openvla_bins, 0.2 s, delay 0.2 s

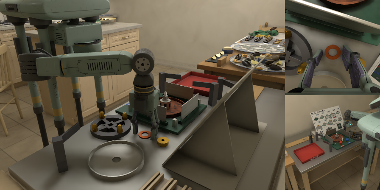R 8 123 782, 2 92 40, 93 13 -35, 56. Base. Camera 445, -2 -92 -40

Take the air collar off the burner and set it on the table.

130 96 118 128 126 127 119 128 128 128
